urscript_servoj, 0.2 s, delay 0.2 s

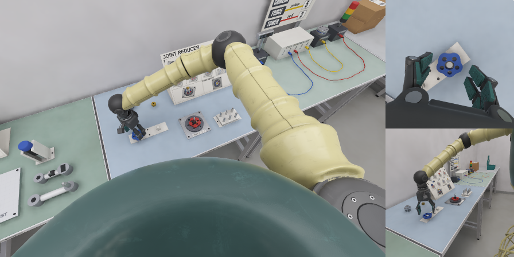R joints 84 5 64 92 83 64 -46, 623 194 58, 0 -1 -100, 69 72 -1, 82. Torso joints 847. Base. Head -12 60. Camera 116 -14 859, 50 -10 -86, -21 -98 0
servoj([1.4664, 0.0866, 1.1188, 1.6015, 1.4438, 1.1241, -0.8068])
rq_move(69)
set_torso([0.847])
set_base([0.000, 0.000, 0.0000])
set_head([-0.2073, 1.0385])

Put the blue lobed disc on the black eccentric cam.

servoj([1.4634, 0.0854, 1.1167, 1.5987, 1.4408, 1.1213, -0.8051])
set_base([0.000, 0.000, -0.0003])
